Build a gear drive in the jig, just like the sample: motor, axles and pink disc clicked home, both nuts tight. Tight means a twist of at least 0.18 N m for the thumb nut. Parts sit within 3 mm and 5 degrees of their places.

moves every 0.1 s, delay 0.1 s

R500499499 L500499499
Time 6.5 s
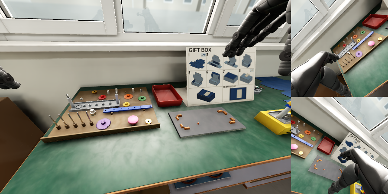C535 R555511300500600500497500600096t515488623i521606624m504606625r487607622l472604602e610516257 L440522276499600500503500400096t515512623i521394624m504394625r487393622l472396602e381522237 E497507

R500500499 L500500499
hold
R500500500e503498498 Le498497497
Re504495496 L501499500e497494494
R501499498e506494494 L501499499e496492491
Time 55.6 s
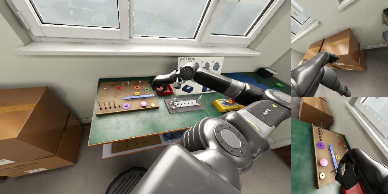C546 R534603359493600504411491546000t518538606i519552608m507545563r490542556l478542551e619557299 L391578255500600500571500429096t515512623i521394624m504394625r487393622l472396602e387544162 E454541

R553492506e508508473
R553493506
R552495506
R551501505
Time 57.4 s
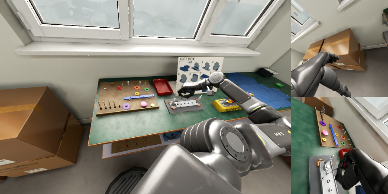C546 R578615364493600504411492545000t518538606i519552608m507545563r490542556l478542551e623566280 L391578255499600500571500429096t515512623i521394624m504394625r487393622l472396602e387544162 E454541

hold
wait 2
R499501500
R499504500
R499505500
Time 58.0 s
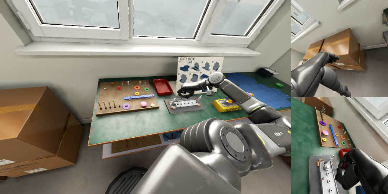C546 R578616364493600504411492546000t518538606i519552608m507545563r490542556l478542551e623566280 L391578255499600500571500429096t515512623i521394624m504394625r487393622l472396602e387544162 E454541

R499505500
R499505500
R499505500
R499504500
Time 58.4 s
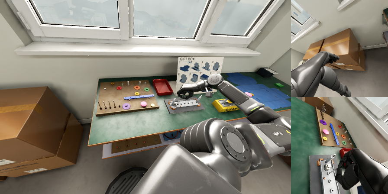C546 R578618364493600504411492545000t518538606i519552608m507545563r490542556l478542551e623567280 L391578255499600500571500429096t515512623i521394624m504394625r487393622l472396602e387544162 E454541

R499504500
R499503500
R499503500
hold
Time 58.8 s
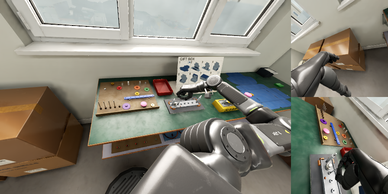C546 R578620364493600504411492546000t518538606i519552608m507545563r490542556l478542551e623568280 L391578255499600500571500429096t515512623i521394624m504394625r487393622l472396602e387544162 E454541

hold
hold
R499500501
R500500502
R500502502
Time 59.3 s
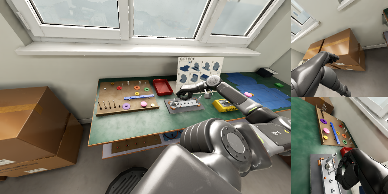C546 R578621365493600504411492546000t518538606i519552608m507545563r490542556l478542551e623568280 L391578255499600500571500429096t515512623i521394624m504394625r487393622l472396602e387544162 E454541

R500504501
R499506500
R499506500
R500507500
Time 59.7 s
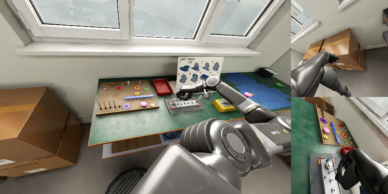C546 R578622365493600504411492545000t518538606i519552608m507545563r490542556l478542551e623568281 L391578255499600500571500429096t515512623i521394624m504394625r487393622l472396602e387544162 E454541

R500508500
hold
hold
hold
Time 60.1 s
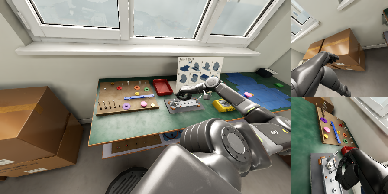C546 R578623365493600504411492545000t518538605i519552607m507545563r490542556l478542551e623568281 L391578255500600500571500429096t515512623i521394624m504394625r487393622l472396602e387544162 E454541

R499500500
hold
R499500501
hold
R499499500
hold
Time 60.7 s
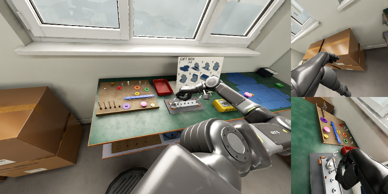C546 R578623365493600504411492545000t518538606i519552608m507545563r490542556l478542551e623568281 L391578255499600500571500429096t515512623i521394624m504394625r487393622l472396602e387544162 E454541

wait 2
Rt503514492r500501500
Rt501507496i501494496
Rt500499500i500499500r500499500
Ri500501500r500499500
Rt500498500i500502500
Rt500498500i500503500
Rt500497500i499504500
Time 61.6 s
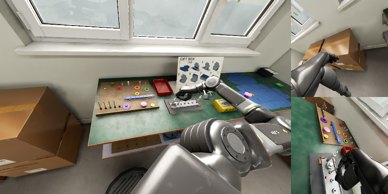C546 R578623365493600504411492545000t518536606i519553608m507545563r490542556l478542551e623568281 L391578255499600500571500429096t515512623i521394624m504394625r487393622l472396602e387544162 E454541

Rt500494501i499507500m500499505r500498502l500500502
Rt500497500m500499506r500499506l501498505
Rt500499500m500500506r500499505l501497505
Rm499500506l501498505
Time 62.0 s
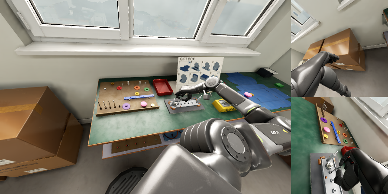C546 R578623365493600504411492545006t517532606i518560608m507544568r490540560l478541554e623568281 L391578255499600500571500429096t515512623i521394624m504394625r487393622l472396602e387544162 E454541

R500494500t500501500m499499505r500500502l500500503
R500485500m500500502r500500502l500500502
R490477499m500500502r500500502l500500502
R476473497m500500502r500500502
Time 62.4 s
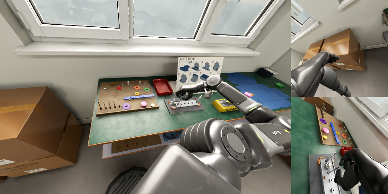C546 R578619365493600504411492546005t517533606i518561608m506544572r490540563l478540558e623567281 L391578255499600500571500429096t515512623i521394624m504394625r487393622l472396602e387544162 E454541

R461478496m500500502r500500502
R451489495m500500501r500500502
R445496494e497492518
R444500494e494494524
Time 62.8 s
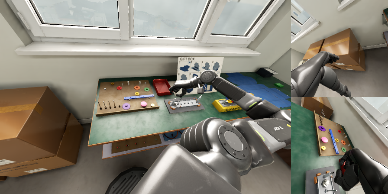C546 R561613363493600504411492545005t517533606i518561608m506544574r490540565l478540559e623563284 L391578255499600500571500429096t515512623i521394624m504394625r487393622l472396602e387544162 E454541

R445500494e493494526
R446501494
R446501494
R445501494500499501500
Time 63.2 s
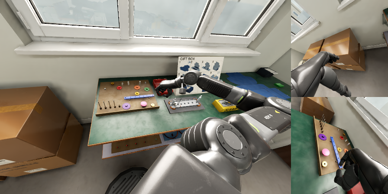C546 R541613361493600504411492545005t517533606i518561608m506544574r490540566l478540559e620559295 L391578255499600500571500429096t515512623i521394624m504394625r487393622l472396602e387544162 E454541

R445501494
R446501494500500500500
R447501493
R446500494
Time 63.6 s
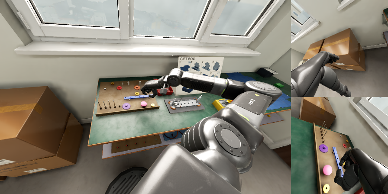C546 R518614359493600504411492545005t517533606i518561608m506544574r490540566l478540559e612556312 L391578255499600500571500429096t515512623i521394624m504394625r487393622l472396602e387544162 E454541

R446500494
R446501494
R446501493e455493537
R447500494e452492533
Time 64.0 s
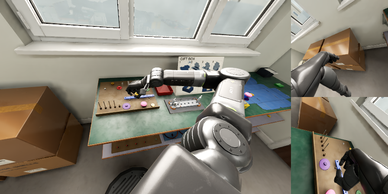C546 R495614356493600504411492545005t517533606i518561608m506544574r490540566l478540559e596554329 L391578255499600500571500429096t515512623i521394624m504394625r487393622l472396602e387544162 E454541

R448501494
R451505494
R459508495
R472511496
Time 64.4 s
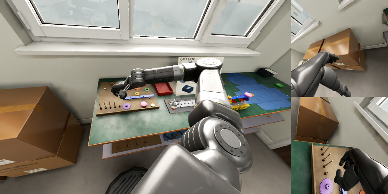C546 R471617354493600504411492545005t517533606i518561608m506544574r490540566l478540559e575552342 L391578255500600500571500429096t515512623i521394624m504394625r487393622l472396602e388544162 E454541

R484510497
hold
hold
hold
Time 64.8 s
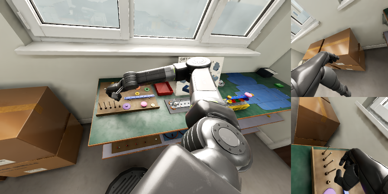C546 R465620353493600504411492545005t517533606i518561608m506544574r490540566l478540559e567553345 L391578255500600500571500429096t515512623i521394624m504394625r487393622l472396602e388544162 E454541

hold
hold
R502499499
R502499499
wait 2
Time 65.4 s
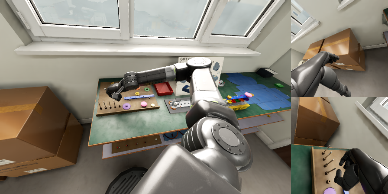C546 R466620353493600504411492545005t517533606i518561608m506544574r490540566l478540559e567553345 L391578255500600500571500429096t515512623i521394624m504394625r487393622l472396602e388544162 E454541

R500505497
R499510494
R499512495500500501500
R500510497
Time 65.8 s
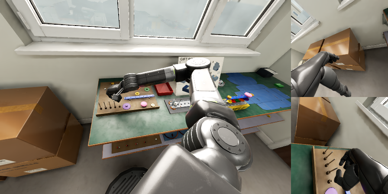C546 R465622352493600504411492545005t517533606i518561608m506544574r490540566l478540559e566554345 L391578255500600500571500429096t515512623i521394624m504394625r487393622l472396602e388544162 E454541

R501506499
hold
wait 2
Rt500504500i500495500
hold
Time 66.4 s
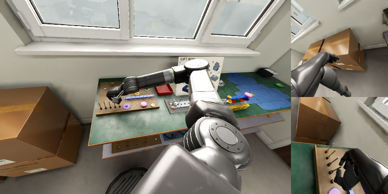C546 R465625352492600504411491545005t517533606i518561608m506544574r490540566l478540559e566556345 L391578255500600500571500429096t515512623i521394624m504394625r487393622l472396602e388544162 E454541

Rt500504500i501495500
Ri501495500
Ri501495500
Rt500501500i500495499
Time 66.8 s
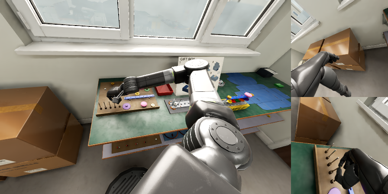C546 R465625352492600504411491545000t518537606i519556608m506544574r490540566l478540559e566556345 L391578255500600500571500429096t515512623i521394624m504394625r487393622l472396602e388544162 E454541

Rt500500499i500498498
Rt501506496i501494495m500500498r500500498l501500498
Rt501511493i502490493m500500497r500500497
Rt502512493i502489493m500500497l501500497
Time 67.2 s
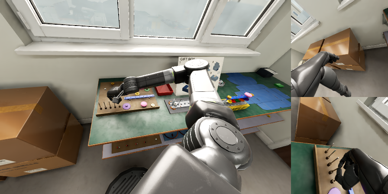C546 R465625352492600504411491545000t517537606i519552607m506544574r490540565l479540559e566556345 L391578255500600500571500429096t515512623i521394624m504394625r487393622l472396602e388544162 E454541

Rt502513493i502488493m500500497r500500497
Ri502488493m500500497r500500497l500500498
Rt502514492i502487492m500500497l500500498
Rt502515491m500500497r500500497l500500498
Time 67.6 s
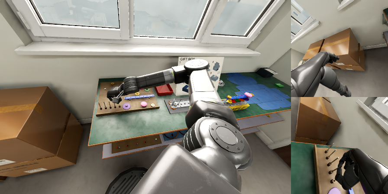C546 R465625352492600504411491545000t518538606i520552607m506544570r490540562l479540556e566556345 L391578255500600500571500429096t515512623i521394624m504394625r487393622l472396602e388544162 E454541

Rm500500497l500501498
R500497499i503487491m500500497r500501497l500501498
R500492499m500500497l500501498
R501486500
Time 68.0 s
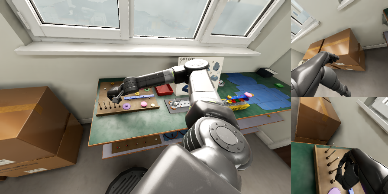C546 R465625352492600504411491545000t517538606i519551607m506544566r490540559l479540554e566556345 L391578255500600500571500429096t515512623i521394624m504394625r487393622l472396602e388544162 E454541

R501481500m500501498r499501499l500501498e502491499
R509475500e511487497
R523469502
R538471504r500501499
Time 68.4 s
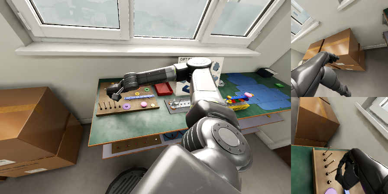C546 R466618352492600504411491545000t517538606i519551607m507545563r490541557l478542551e568552345 L391578255500600500571500429096t515512623i521394624m504394625r487393622l472396602e388544162 E454541

R548477505
R555485505
R555489506
R554490506
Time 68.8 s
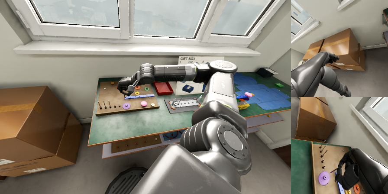C547 R482608353492600504411491545000t517538606i519551607m507545563r490542556l478542551e589551335 L391577255500600500571500429096t515512623i521394624m504394625r487393622l472396602e388544161 E454541

R555490506
R555490506
R556490506
R556490506
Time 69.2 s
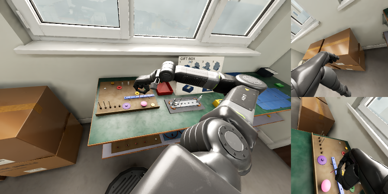C547 R508604356492600504411491545000t517538606i519551607m507545563r490542556l478542551e607556318 L391578255500600500571500429096t515512623i521394624m504394625r487393622l472396602e388544162 E454541

R554490506e523512460
R555490507e518514462
R555490507e513513466
R555490507e510511469
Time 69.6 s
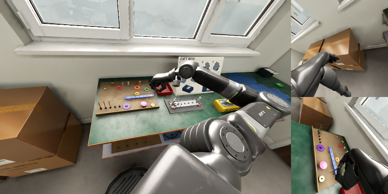C546 R531600359491600504411491545000t517538606i519551607m507545563r490542556l478542551e618562300 L391578255500600500571500429096t515512623i521394624m504394625r487393622l472396602e387544162 E454541

R554490507e508509473
R555490507e506506476
R555489506e504504482
R555493506e502507486
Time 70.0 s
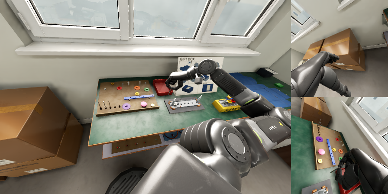C546 R555596362491600504411490545000t517538606i519551607m507545563r490542556l478542551e621566288 L391578255500600500571500429096t515512623i521394624m504394625r487393622l472396602e387544162 E454541

R554497507
R548510507
R538528505
R526540503
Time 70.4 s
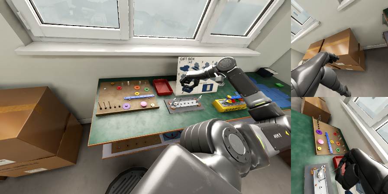C546 R577596365491600504411490545000t517538606i519551608m507545563r490542556l478542551e622568283 L391578255500600500571500429096t515512623i521394624m504394625r487393622l472396602e387544162 E454541

R513540502
R504532501
R500521500e498510497
R499510500e499505499
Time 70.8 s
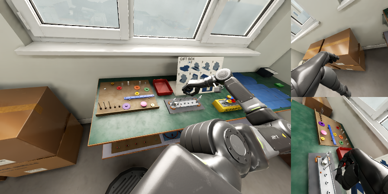C546 R585612366491600503411491545000t517538606i519551608m507545563r490542556l478542551e622572280 L391578255499600500571500429096t515512623i521394624m504394625r487393622l472396602e387544162 E454541

R499503500e500501499
hold
hold
Rt503516490i503487492r500501500
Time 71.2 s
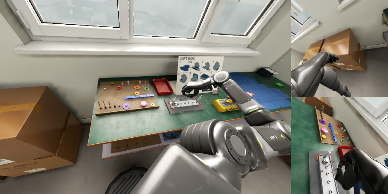C547 R585615365492600504411491545000t517538606i519551608m507545563r490542556l478542551e622572280 L391577255499600500571500429096t515512623i521394624m504394625r487393622l472396602e387544162 E454541

hold
hold
R498499500
R497499500
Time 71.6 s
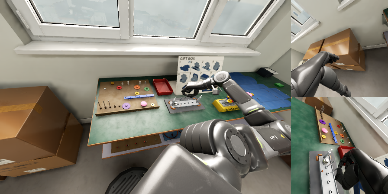C547 R585615365492600504411491545000t518538606i519552608m507545563r490543556l478542551e622572280 L391577255499600500571500429096t515512623i521394624m504394625r487393622l472396602e387544162 E454541

hold
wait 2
R499500500
R500502501499500500500
R500504502498500501500
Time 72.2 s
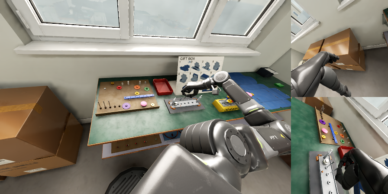C547 R585615365492600504411491545000t518538606i519552608m507545563r490543556l478542551e622572280 L391577255499600500571500429096t515512623i521394624m504394625r487393622l472396602e387544162 E454541

R499505501497500501500
R499505501497500501500
R500505501498500501500
R500504501
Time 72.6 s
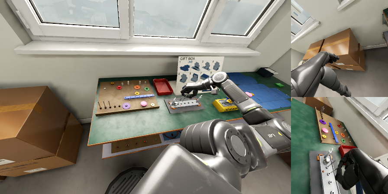C547 R585617366491600500411492545000t518538606i519552608m507545563r490543556l478542551e622572282 L391577255499600500571500429096t515512623i521394624m504394625r487393622l472396602e387544162 E454541

R499504500
R499504500499500500500
R499503500
R499502500
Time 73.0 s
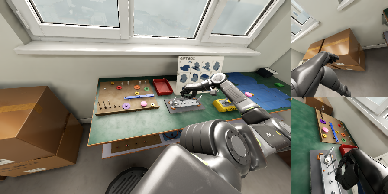C547 R585619366490599499411491545000t518538606i519552608m507545563r490543556l478542551e621573283 L391577255499600500571500429096t515512623i521394624m504394625r487393622l472396602e387544162 E454541

hold
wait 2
R499500500
hold
R498501500
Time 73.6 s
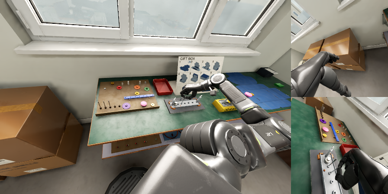C547 R585620366490599498411491545000t518538606i519552608m507545563r490543556l478542551e621573283 L391577255499600500571500429096t515512623i521394624m504394625r487393622l472396602e387544162 E454541

R498504500
R499506500
R500506500
R500507500
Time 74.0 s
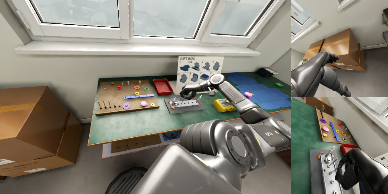C546 R585621366490599498411491545000t518539606i519552608m507545563r490543556l478542551e621573283 L391577255499600500571500429096t515512623i521394624m504394625r487393622l472396602e387544162 E454541

R500507500
R499505501t501513493i503487491
Rt501510495i502490494m500500499r500500499
Rt500506498i501494497
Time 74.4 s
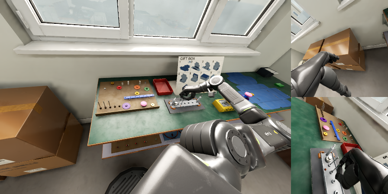C547 R585624366490599498411492545000t518541605i519550607m507545563r490543556l478542551e621574283 L391577255499600500571500429096t515512623i521394624m504394625r487393622l472396602e387544162 E454541

Ri501494496
Rt500505497i501495496m500500501r500500501
R500498499t500501499i500501498m500499505r500499502l500499501
R499494499501500500500t500495501i499507500m500499508r500498505l501498505
R499488499502500499500t500492502i499510501r500498508l501498508
R498483500503500499500i499508501
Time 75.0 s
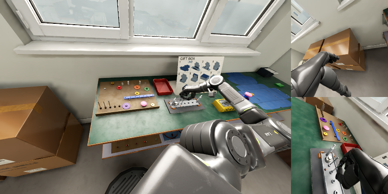C547 R585623366490599498411491545000t518541605i519551607m507544565r490542557l478541551e621574283 L391577255499600500571500429096t515512623i521394624m504394625r487393622l472396602e387544162 E454541

R497479500503500498500m500500502
R494482500503500498500t500499500m500500502r500500502l500500502e501498497
R490492501m500500502r500500502e500501498
R490499501502500499500m500500502e499503501
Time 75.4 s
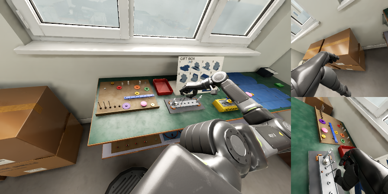C546 R584616366492600503411492545004t518533607i518560608m507544571r490540565l479539559e622572281 L391578255499600500571500429096t515512623i521394624m504394625r487393622l472396602e387544162 E454541

Rm500500502e500500500
R498499500500500500500
Rm500500502
hold
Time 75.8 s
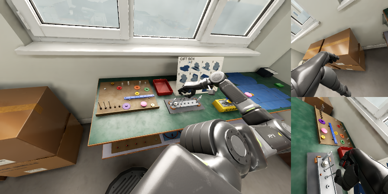C546 R581616367493600504411492545004t518533607i518560608m507544573r490540566l479539560e621573282 L391578255499600500571500429096t515512623i521394624m504394625r487393622l472396602e387544162 E454541

R499500500
R499502500
R499503500
R499504500
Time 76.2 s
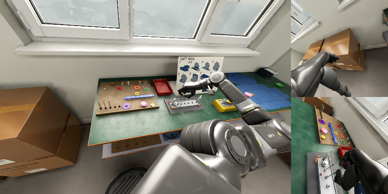C546 R581617367492600504411491545004t518533607i518560608m507543575r490540566l479539560e621573282 L391578255499600500571500429096t515512623i521394624m504394625r487393622l472396602e387544162 E454541

R499504499
R500504499
R501505499
R502506499t500497502
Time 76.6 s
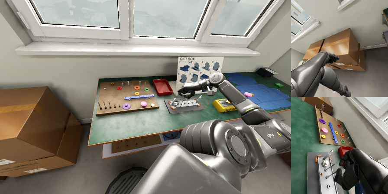C546 R582618367492600504411491545002t518536605i518560608m507544575r490540566l479539560e621573282 L391578255499600500571500429096t515512623i521394624m504394625r487393622l472396602e387544162 E454541

R502506499
Rt499495504
Rt499494505
Rt499493505
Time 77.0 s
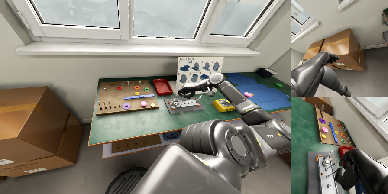C546 R582618367492600505411491545000t518537603i518560608m507544575r490540566l479539560e621573282 L391578255500600500571500429096t515512623i521394624m504394625r487393622l472396602e387544162 E454541

hold
R500504499t500492506
R499501499t500493505
R499500499t500493505
